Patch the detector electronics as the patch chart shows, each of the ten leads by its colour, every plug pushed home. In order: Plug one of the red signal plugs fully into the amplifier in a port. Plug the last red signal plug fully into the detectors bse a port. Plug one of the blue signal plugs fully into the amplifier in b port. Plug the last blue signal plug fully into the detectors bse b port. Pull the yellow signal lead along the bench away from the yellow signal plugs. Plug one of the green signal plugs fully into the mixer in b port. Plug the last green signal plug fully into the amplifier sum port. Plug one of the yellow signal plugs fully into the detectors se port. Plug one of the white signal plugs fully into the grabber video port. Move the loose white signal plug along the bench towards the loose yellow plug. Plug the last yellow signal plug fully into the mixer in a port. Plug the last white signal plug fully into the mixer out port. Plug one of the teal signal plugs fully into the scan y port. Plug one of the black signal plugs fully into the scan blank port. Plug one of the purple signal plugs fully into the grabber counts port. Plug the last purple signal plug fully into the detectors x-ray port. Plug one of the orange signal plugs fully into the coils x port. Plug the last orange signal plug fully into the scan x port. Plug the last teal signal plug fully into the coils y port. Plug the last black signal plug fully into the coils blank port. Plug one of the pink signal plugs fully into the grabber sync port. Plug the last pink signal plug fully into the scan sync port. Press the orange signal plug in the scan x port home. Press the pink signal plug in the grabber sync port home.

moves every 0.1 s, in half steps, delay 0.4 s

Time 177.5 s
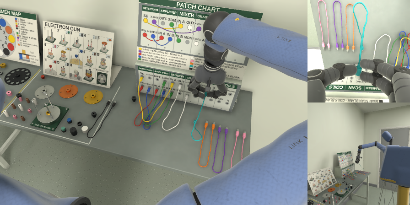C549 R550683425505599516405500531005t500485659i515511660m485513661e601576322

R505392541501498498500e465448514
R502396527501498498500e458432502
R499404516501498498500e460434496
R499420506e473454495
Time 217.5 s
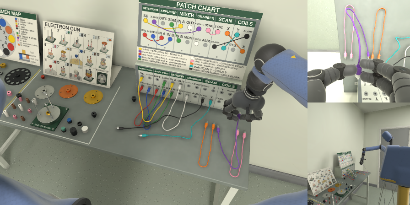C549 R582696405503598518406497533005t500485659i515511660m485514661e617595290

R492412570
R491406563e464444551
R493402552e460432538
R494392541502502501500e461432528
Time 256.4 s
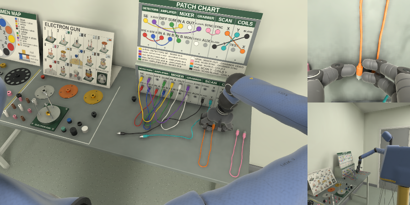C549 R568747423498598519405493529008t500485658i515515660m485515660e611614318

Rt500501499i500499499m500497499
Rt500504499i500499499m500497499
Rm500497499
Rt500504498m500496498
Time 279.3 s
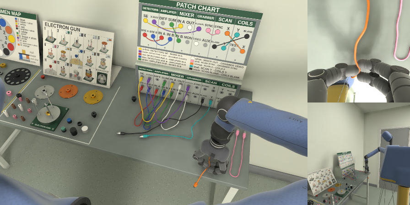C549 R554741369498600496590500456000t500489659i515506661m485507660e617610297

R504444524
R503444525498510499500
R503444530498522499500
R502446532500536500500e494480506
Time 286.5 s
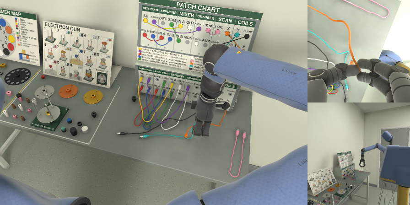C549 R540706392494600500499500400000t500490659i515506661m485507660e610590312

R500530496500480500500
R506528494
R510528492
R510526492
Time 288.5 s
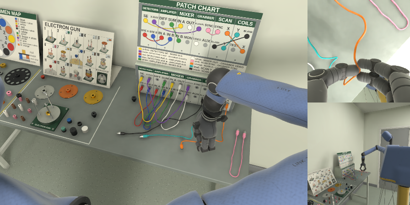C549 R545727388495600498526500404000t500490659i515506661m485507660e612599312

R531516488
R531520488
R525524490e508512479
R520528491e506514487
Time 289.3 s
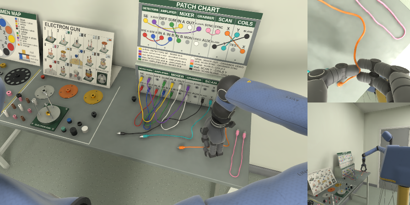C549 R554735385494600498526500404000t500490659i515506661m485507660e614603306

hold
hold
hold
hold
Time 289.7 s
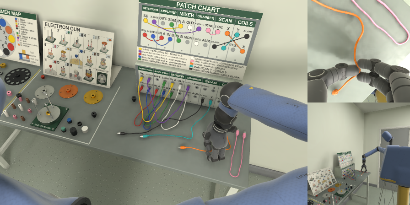C549 R557740385494600498526500404000t500490659i515506661m485506660e615607304

hold
hold
hold
hold
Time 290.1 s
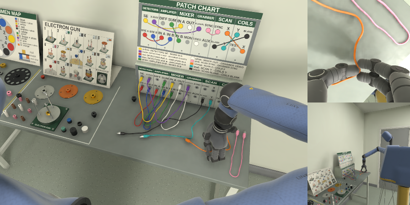C549 R557740385495600498526500404000t500490659i515506661m485506660e615607304

hold
hold
hold
hold
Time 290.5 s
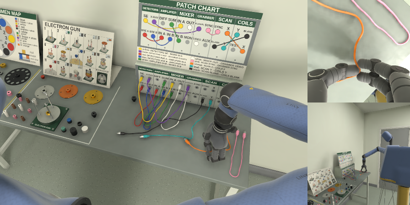C549 R557740385495600498526500404000t500490659i515506661m485506660e615607304

hold
hold
hold
hold
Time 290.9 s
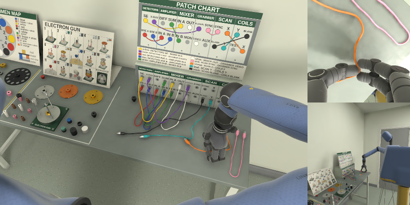C549 R557740385495600498526500404000t500490659i515506661m485506660e615607304

hold
hold
hold
hold
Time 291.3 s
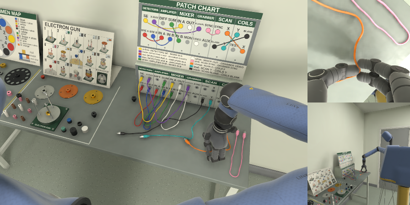C549 R557740385495600498526500404000t500490659i515506661m485506660e615607304

hold
hold
hold
hold
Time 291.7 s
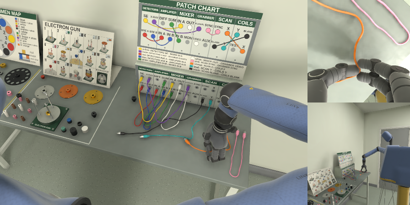C549 R557740385495600498526500404000t500490659i515506661m485506660e615607304

hold
hold
hold
hold
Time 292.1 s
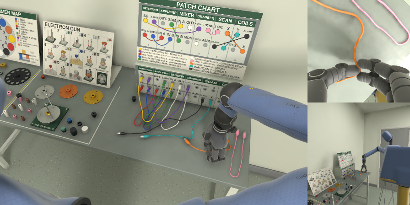C549 R557740385495600498526500404000t500490659i515506661m485506660e615607304

hold
hold
hold
hold
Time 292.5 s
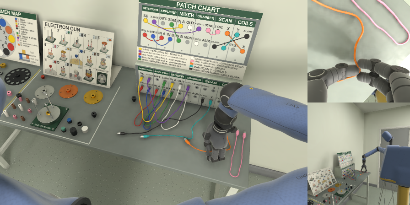C549 R557740385495600498526500404000t500490659i515506661m485506660e615607304

hold
hold
hold
hold
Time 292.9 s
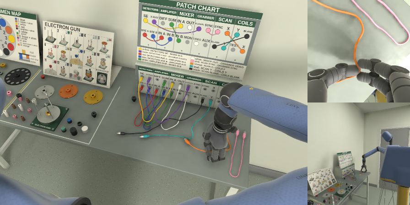C549 R557740385495600498526500404000t500490659i515506661m485506660e615607304

hold
hold
hold
hold
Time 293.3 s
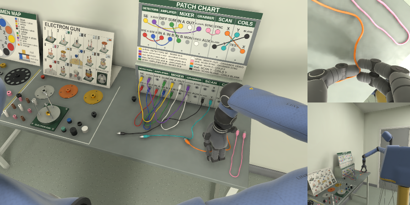C549 R557740385495600498526500404000t500490659i515506661m485506660e615607304

hold
R488502493501488498500
R480508487501476498500
R477514488500470500500
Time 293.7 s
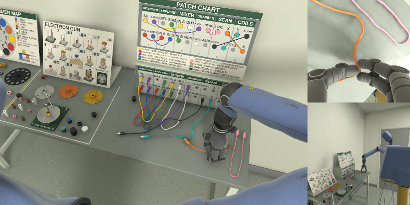C549 R557740385495600498526500404000t500490659i515506661m485506660e615607304

R479516492500472500500
R482520491500482500500
R485520493500492500500e502526501
R490512496e504520498
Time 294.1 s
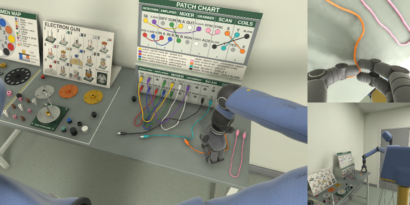C549 R554742383495600498539500408000t500490659i515506661m485506660e615608306

R495502497e502514497
Re503500495
hold
hold
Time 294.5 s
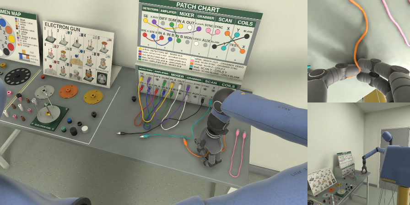C549 R551747382495600497547500412000t500490659i515506661m485506660e614612308

hold
R503498488
R508498476
R509498470
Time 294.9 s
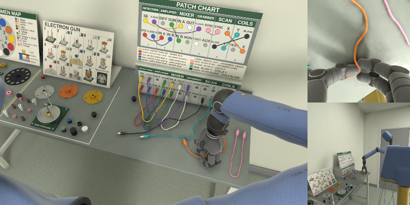C549 R551746382495600498547500412000t500490659i515506661m485506660e614611308

R507498474
R503498483
hold
hold
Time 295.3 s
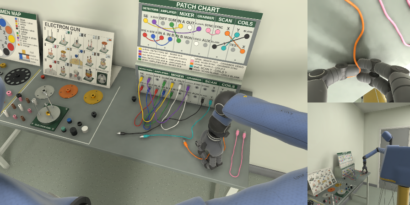C549 R552747379495600498547500412000t500490659i515506661m485506660e615612305

hold
hold
hold
Ri500496497
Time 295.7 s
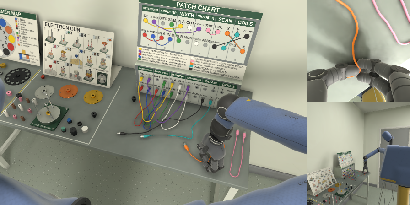C549 R553747376495600498547500412000t500490659i515506661m485506660e616612302

Rt500498499i500503499m500503500
Rt500487500i500515500m500515501
Rt500481502i500520500m500521501
Rt500482502i500519500m500519500
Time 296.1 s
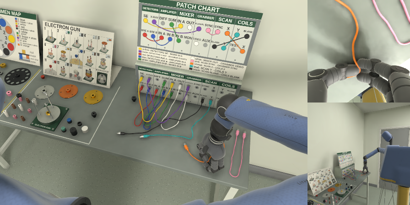C549 R553747376495600498547500412000t500490659i515506661m485506660e616612302

Rt500490501i500511500
Rm500504500
Rt500500499m500501500
hold
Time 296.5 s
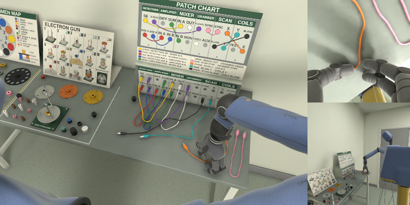C549 R553747376495600498547500412029t500473660i515524660m485524660e616612302

hold
hold
hold
hold
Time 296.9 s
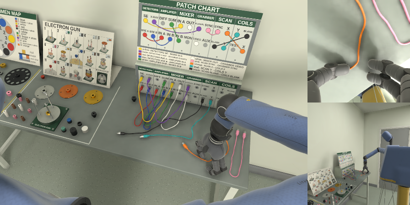C549 R553747376495600498547500412037t500470659i515528660m485528660e616612302

hold
hold
hold
hold
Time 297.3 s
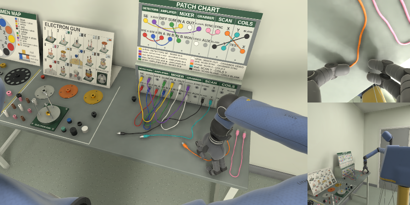C549 R553747376495600498547500412036t500470659i515528660m485528660e616612302

hold
R498494499t500502500i500499500m500499500
R499486497t500510500i500490500m500491500
R498472496t500502499i500499499m500499499
R497454498t500502498i500498499m500498499
R496438500500502500500t500502500i500495500m500495500
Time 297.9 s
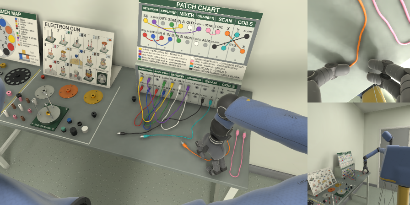C549 R553747376495600498547500412036t500470659i515528660m485528660e616612302

R498432499501520503500t500502500i500495500m500496500e505476470
R498432499501538503500t500503501m500496501
R499426497500550504500t500504500i500497500m500496500
R498420499500556504500
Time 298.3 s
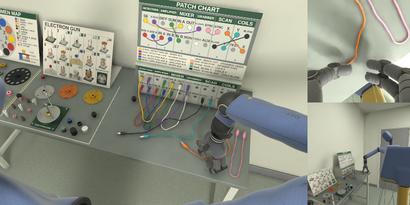C549 R553742376495600498547500412028t500475658i515525660m485525659e617611300

R496420500501560506500t500499500i500499500m500499500
R490420505501564506500t500501499i500498499m500498499e503480464
R478432520500566507500t500501500i500499500m500499500
R464446534500564507500t500501500i500499500
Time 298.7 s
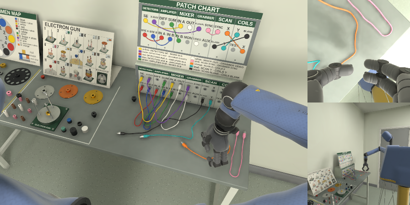C549 R553727376493600500525502403020t500478659i515520660m485520660e618606293

R454468547499562506500t500503499i500497499m500497499
R450486554500562504500t500501500i500500501m500500501
R446498556501560506500i500501500e485490559
R445500555503560507500
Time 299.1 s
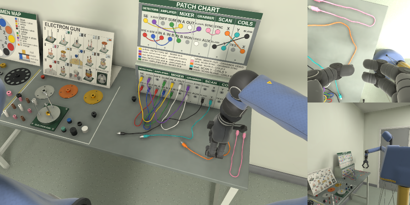C549 R551710379489599506474503403015t500480658i515518660m485517660e618601288

R453500546503556507500m500501500
R462500535502548504500
R478500520502528501500
R491498506502510501500
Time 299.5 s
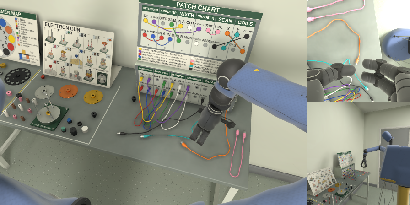C549 R542708389489599510439501421013t500481658i515517660m485517660e616599298

hold
hold
R494524499500496500500
R490554501500490500500
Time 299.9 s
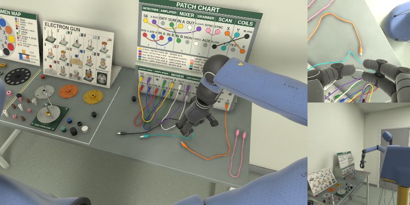C549 R534709397491599514417500445014t500481658i515518660m485517660e613599307

R486582503500488500500e499536521
R486596503502488501500e499540521
R487602502502490501500
R491600499503492499500
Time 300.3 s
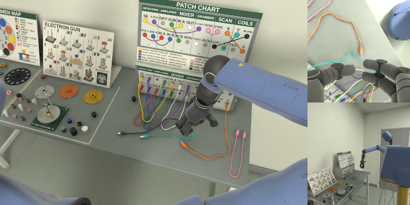C549 R534712397490599514417500444014t500481658i515518660m485517660e613602309

R494582499503494499500
R497562498
R497542498
R498532496
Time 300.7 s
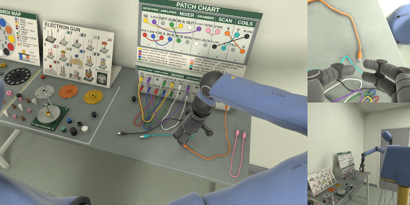C549 R532730398489599513422499438014t500481658i515518660m485517660e612608314

R498518499e500508500
hold
hold
R497496498i500500501
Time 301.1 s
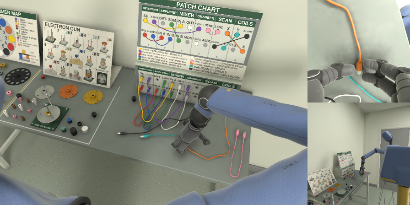C549 R531746398489598514423500436014t500481658i515518660m485517660e611617317

Rt500504501i500497501m500496500
Rt500505500i500495500m500495500
Ri500495500m500495500
Rt500504500i500495500m500495500
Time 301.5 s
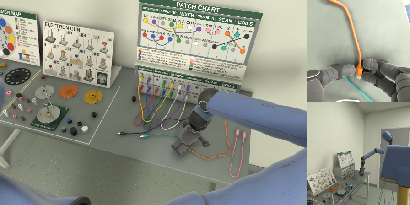C549 R532747398489598514423500436014t500481658i515518659m485517660e611617317

Rt500499500i500495500m500500499
Rt500500499i500499499m500498498
Rt500503498i500498499m500496498
Rt500504498i500498499
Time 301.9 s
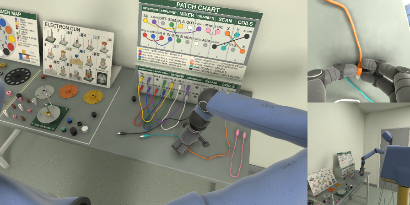C549 R531747398489598514423500436007t500485659i515514660m485514661e611617317

Rt500504498i500497499m500495499
Rt500505498i500497498m500495498
Rt500505497m500494497
Ri500497498
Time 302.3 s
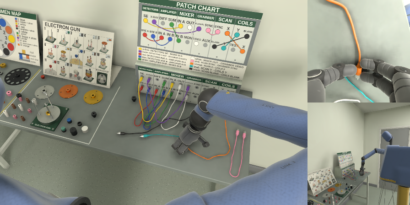C549 R531747398489598514423500436006t500485659i515512660m485514660e611617317

hold
hold
R498492499
R498482499500502500500
R497468498500508500500
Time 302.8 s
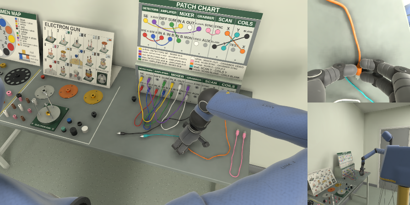C549 R531747398489598514423500436005t500485659i515511660m485514661e611617317

R497454498498514499500
R497436498498522499500
R497422501500528500500e505462484
R499408502500532500500
R501402506498534499500
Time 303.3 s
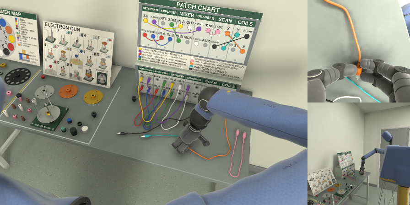C549 R532744398489598514422500438005t500485659i515511660m485514661e612616316

R514410523498536499500
R528420541498536499500
R543446560498536499500e489470514
R551468574500536500500
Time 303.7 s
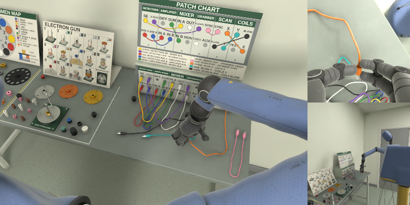C549 R532727398492598516410500456005t500485659i515511659m485514661e612606313

R556484580500536500500
R558488581500536500500
R557494578499536497500e482496541
R556494580501534498500e481498542
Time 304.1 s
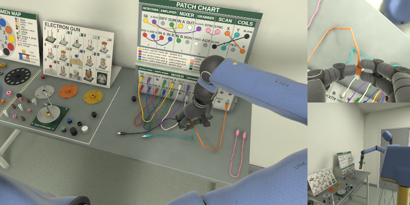C549 R538713406496598517402500478005t500485659i515511659m485514661e611601314

R555496582501532498500e480502544
R553502578501530498500e479508546
R541512566501522498500e480514544
R528520553502512497500e482514536
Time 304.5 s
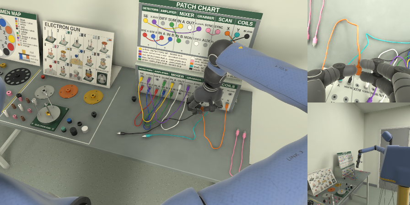C549 R550711423500599517400499504005t500485659i515511659m485514661e608600321

R516522536502506497500
R505518522
R501508510
hold
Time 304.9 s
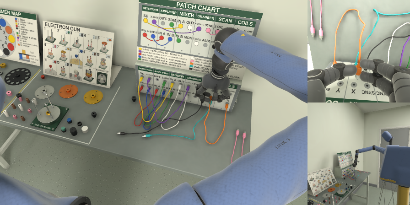C549 R562712439503599516403499525005t500485659i515511659m485514661e603600330

hold
hold
R500498504
R502498513
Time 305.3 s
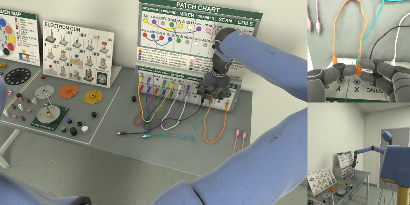C549 R564717445505599516404500527005t500485659i515511659m485514661e601602335

R500496514
R500496512
R501494510
R503494511
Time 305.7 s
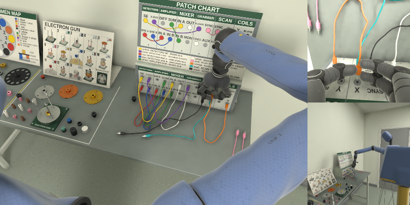C549 R565717446505599516404500527005t500485659i515511659m485514661e601602336

R503492511
R500494512
R500494512
R501494510
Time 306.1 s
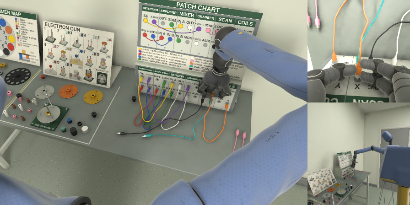C549 R565717448505599516404500527005t500485659i515511659m485514661e600602337

hold
hold
R500494504t500503499i500498500m500497499
R499494502t500500501i500499500m500499500
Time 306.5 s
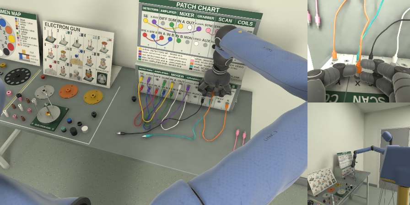C549 R566716450505599516404500527006t500485659i515512660m485514661e599602338

R498494496502502504500t500498500i500502500m500502500
R496494488t500497500i500503500m500503500
R489498476502502504500t500496500i500504500m500505500
R481498470502502504500t500497500i500504500
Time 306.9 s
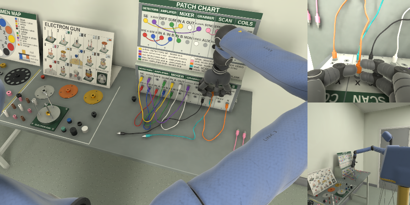C549 R566716450505599516404500527006t500485659i515512660m485514661e599602338

R482500477m500502499
R484498492i500502500m500500499
R489498507
R498498515e492496514
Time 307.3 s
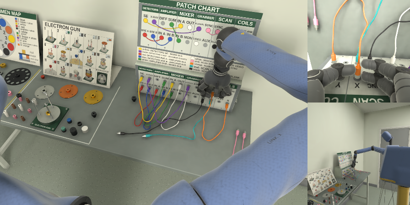C549 R564717447502598518404497528012t500482659i515515660m485517661e601603335

R502496515e493496512
R504492512t500501500
R503492514t500501499
R500496514t500502499
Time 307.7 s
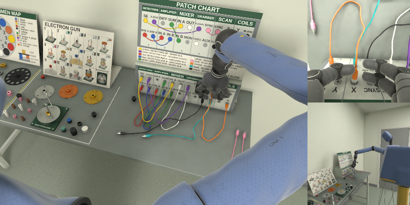C549 R562717446502598518404496529015t500480659i515517660m485518660e602604334

hold
hold
R500492493
R499486478
